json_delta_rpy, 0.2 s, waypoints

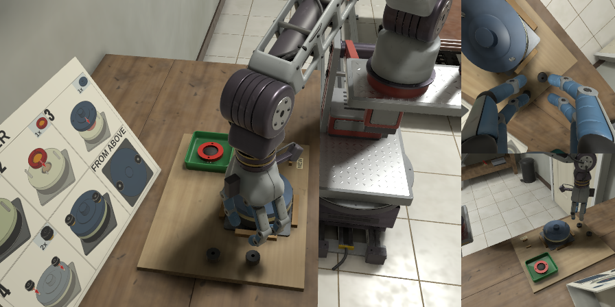R 902 -322 106, 0 1 -100, 71 71 0, 33, tips 19 -25 146, 18 24 146, -18 24 146, -18 -24 146. Base. Camera 1399 -283 720, -73 -11 -67, -15 99 0

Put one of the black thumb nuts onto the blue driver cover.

{"arm": {"position": {"x": 14.1, "y": -0.4, "z": -0.2}, "rotation": {"roll": 0.0, "pitch": 0.0, "yaw": 16.0}, "grip": 0.28, "thumb": {"thumb_x": 0.0, "thumb_y": 0.2, "thumb_z": -0.5}, "index": {"index_x": 0.0, "index_y": 1.8, "index_z": 0.2}, "middle": {"middle_x": 0.0, "middle_y": 1.7, "middle_z": 0.3}, "ring": {"ring_x": 0.0, "ring_y": -1.9, "ring_z": 0.2}}}
